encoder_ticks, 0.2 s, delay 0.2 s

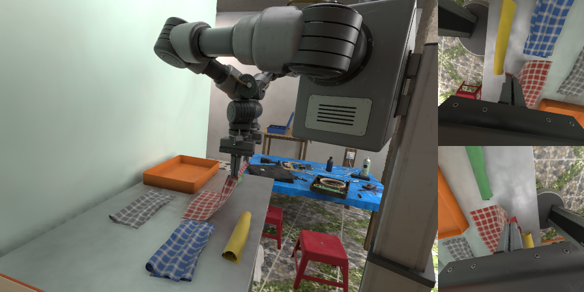R joints 102 15 -125 116 -56 -3 74, 435 -140 192, 0 0 -100, -93 -38 0, 2. L joints 96 3 -115 125 -66 -10 140, 351 63 193, 1 -1 -100, 93 37 0, 2. Torso joints 846. Base. Camera -73 700 452, 61 -77 -21, -77 -63 8
3203,2222,624,3369,1410,2014,2893,2,3135,2087,738,3473,1300,1934,3646,2,846,0,0,2048

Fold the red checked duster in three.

3183,2232,613,3413,1407,1964,2919,0,3107,2050,728,3486,1290,1903,3695,2,846,0,0,2048
